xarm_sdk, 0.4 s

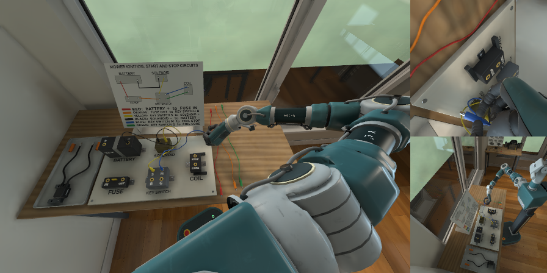R 425 -209 111, 80 33 -49, -56 69 -45, 0, tips 17 35 106, 19 56 108, 7 45 63, -10 43 56, -22 42 51. Base. Head -29 57. Camera 113 -39 645, 47 -26 -84, -48 -88 0
arm.set_servo_cartesian([424.6, -208.8, 111.1, -137.4, 47.9, -106.4])
arm.set_gripper_position(3)
arm.move_thumb(17.5, 35.1, 106.3)
arm.move_index(18.9, 55.7, 108.0)
arm.move_middle(6.6, 45.2, 63.2)
arm.move_ring(-10.2, 42.7, 56.1)
arm.move_little(-22.2, 42.1, 50.8)
base.move(0.0, 0.0, 0.0)
head.move(-28.6, 57.4)

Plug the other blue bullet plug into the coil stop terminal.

arm.set_servo_cartesian([400.3, -157.4, 122.0, -144.6, 62.8, -126.8])
arm.set_gripper_position(0)
arm.move_thumb(18.5, 41.9, 103.2)
arm.move_index(19.9, 49.8, 104.9)
arm.move_middle(6.6, 45.1, 63.7)
arm.move_ring(-10.4, 43.0, 56.4)
arm.move_little(-21.9, 42.2, 50.7)
base.move(0.0, 0.1, 0.0)
head.move(-28.5, 57.3)
